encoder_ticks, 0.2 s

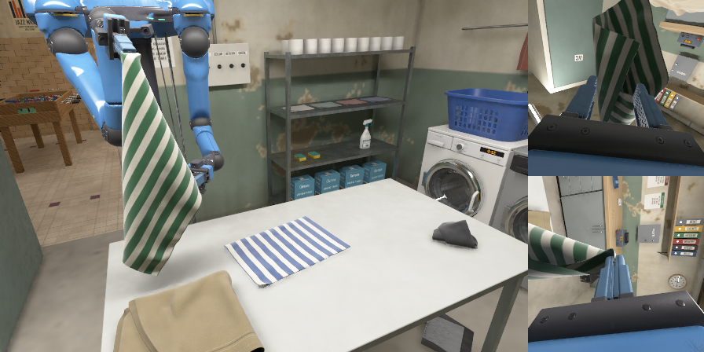R joints -26 38 138 -14 -106 86, 564 -37 1473, 92 19 -34, 31 16 94, 2. L joints -4 -23 106 100 -39 -102, 446 54 1072, 75 -67 0, 67 75 0, 55. Torso joints 835. Base. Camera 1386 -47 1476, -85 35 -39, 39 92 -3
1751,2479,3621,1889,840,3024,2,2004,1782,3251,3184,1608,883,55,835,0,0,2048

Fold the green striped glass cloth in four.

1793,2490,3624,1996,827,3015,0,1994,1797,3222,3203,1616,860,55,835,0,0,2048
